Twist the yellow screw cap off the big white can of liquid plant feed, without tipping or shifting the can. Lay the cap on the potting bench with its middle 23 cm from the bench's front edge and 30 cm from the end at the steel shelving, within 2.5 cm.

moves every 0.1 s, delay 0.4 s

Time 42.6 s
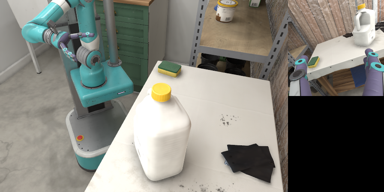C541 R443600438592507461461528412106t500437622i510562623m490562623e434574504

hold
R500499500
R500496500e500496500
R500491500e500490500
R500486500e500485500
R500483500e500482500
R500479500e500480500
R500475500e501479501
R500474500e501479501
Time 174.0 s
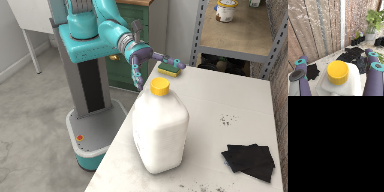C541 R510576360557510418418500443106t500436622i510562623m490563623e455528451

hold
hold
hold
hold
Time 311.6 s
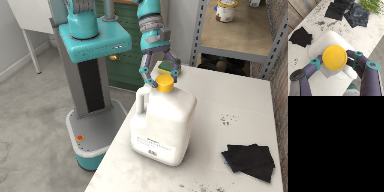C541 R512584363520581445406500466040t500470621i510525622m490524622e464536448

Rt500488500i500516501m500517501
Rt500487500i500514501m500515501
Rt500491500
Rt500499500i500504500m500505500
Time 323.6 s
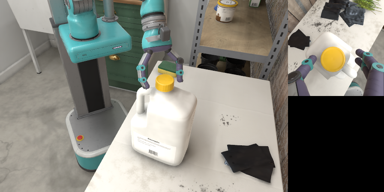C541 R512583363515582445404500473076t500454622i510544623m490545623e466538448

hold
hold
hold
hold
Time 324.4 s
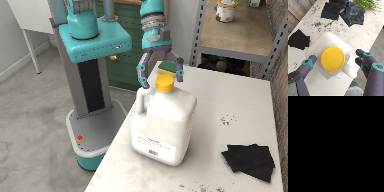C541 R512583363515582445404500473076t500454622i510544623m490545623e466538448

hold
hold
hold
R501500500500501500500t500505500i500495500m500495500
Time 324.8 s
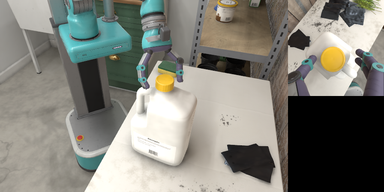C541 R512583363515582445404500473076t500454622i510544623m490545623e466538448

R502500501500502500500
R503500502500502500500m500495500
R503500503500502500500t500503500i500496500m500496500
R502500502
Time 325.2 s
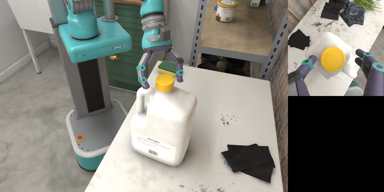C541 R512583363515582445404500473076t500454622i510544623m490545623e466538448

R502500501500501500500t500502500i500498500
Ri500497500m500497500
Rt500509500i500492500m500491500
Rt500501500i500498500m500498500
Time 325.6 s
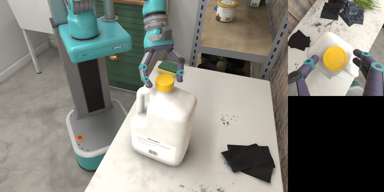C541 R513583363514582444403500475066t500459622i510539623m490539623e467538448

Ri500502500m500502500
hold
hold
R499499500
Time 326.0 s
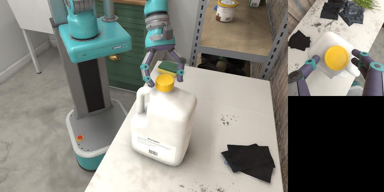C541 R513583364513582444403500476055t500464622i510534623m490534623e467539449

hold
R499500499
hold
hold
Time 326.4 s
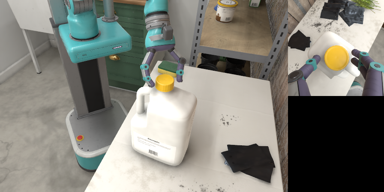C541 R513583364514582444403500476061t500462622i510537623m490537623e467538449

hold
hold
hold
hold
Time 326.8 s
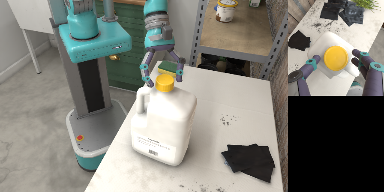C541 R513583363514582444403500476061t500462622i510537623m490537623e467539448

hold
hold
hold
hold
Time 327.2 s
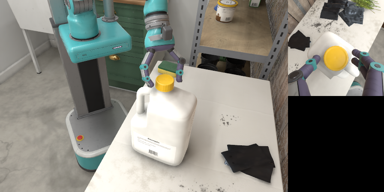C541 R513583363514582444403500476061t500462622i510537623m490537623e467539448

hold
hold
hold
hold
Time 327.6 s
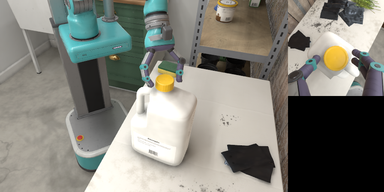C541 R513583363514582444403500476061t500462622i510537623m490537623e467539448

hold
hold
hold
hold
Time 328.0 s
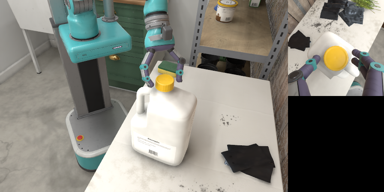C541 R513583363514582444403500476061t500462622i510537623m490537623e467539448

hold
hold
hold
hold
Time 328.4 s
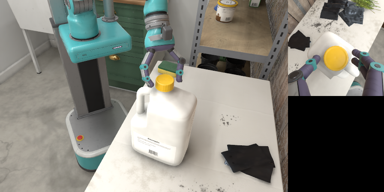C541 R513583363514582444403500476061t500462622i510537623m490537623e467539448

hold
hold
hold
hold
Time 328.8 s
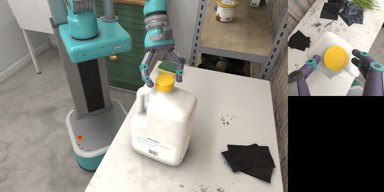C541 R513583363514582444403500476061t500462622i510537623m490537623e467539448

hold
hold
hold
hold
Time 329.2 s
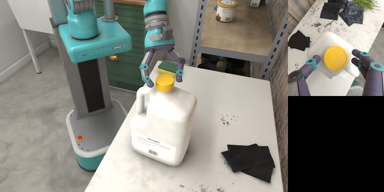C541 R513583363514582444403500476061t500462622i510537623m490537623e467539448

hold
hold
hold
hold
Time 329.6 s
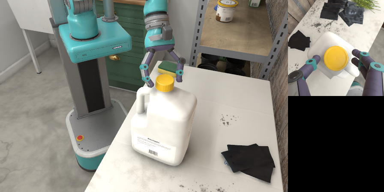C541 R513583363514582444403500476061t500462622i510537623m490537623e467539448

hold
hold
hold
hold
